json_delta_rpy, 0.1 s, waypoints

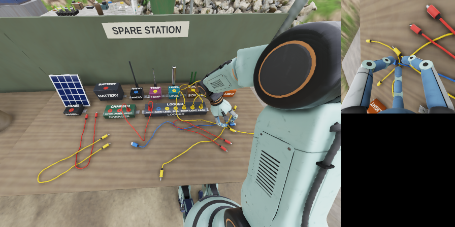R 359 -114 59, -30 -55 -78, 38 68 -63, 20, tips 0 -18 147, 15 9 147, -16 9 147. Base. Head -3 54. Camera 57 206 582, 58 -3 -81, -5 -100 0

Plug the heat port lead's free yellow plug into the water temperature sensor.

{"arm": {"position": {"x": -0.5, "y": -10.0, "z": -20.0}, "rotation": {"roll": -5.1, "pitch": 2.8, "yaw": -3.1}, "index": {"index_x": 0.7, "index_y": -0.2, "index_z": 0.1}, "middle": {"middle_x": 0.1, "middle_y": 0.0, "middle_z": -0.7}}, "base": {"forward": 0.1, "left": 0.0, "turn_left": 0.0}, "head": {"pan": -0.1, "tilt": -0.1}}
